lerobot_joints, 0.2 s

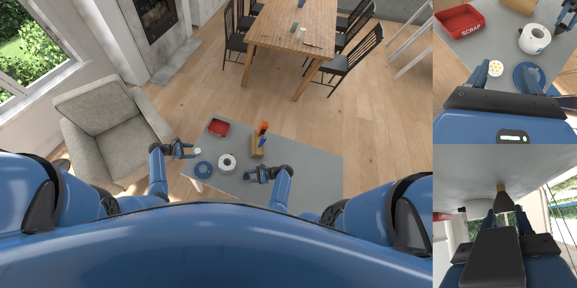R joints 27 -6 78 47 -101 59, 339 -168 64, -1 81 -58, -100 -1 0, 43. L joints 21 3 77 55 -86 80, 476 171 108, 26 -78 -57, -95 -32 0, 66. Torso joints 805. Base. Camera 95 3 932, 47 2 -88, 5 -100 0
{"right_j1.pos": 27.2, "right_j2.pos": -5.7, "right_j3.pos": 78.3, "right_j4.pos": 47.0, "right_j5.pos": -100.7, "right_j6.pos": 59.4, "right_grip.pos": 46, "left_j1.pos": 20.9, "left_j2.pos": 2.8, "left_j3.pos": 76.9, "left_j4.pos": 55.3, "left_j5.pos": -85.9, "left_j6.pos": 80.4, "left_grip.pos": 70, "t1.pos": 805.1, "forward.pos": 0.0, "left.pos": 0.0, "turn_left.pos": 0.0}

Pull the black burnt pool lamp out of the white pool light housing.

{"right_j1.pos": 27.1, "right_j2.pos": -5.4, "right_j3.pos": 77.4, "right_j4.pos": 46.6, "right_j5.pos": -99.9, "right_j6.pos": 59.0, "right_grip.pos": 68, "left_j1.pos": 23.3, "left_j2.pos": 4.0, "left_j3.pos": 75.8, "left_j4.pos": 54.7, "left_j5.pos": -86.5, "left_j6.pos": 79.9, "left_grip.pos": 70, "t1.pos": 805.1, "forward.pos": 0.0, "left.pos": 0.0, "turn_left.pos": 0.0}
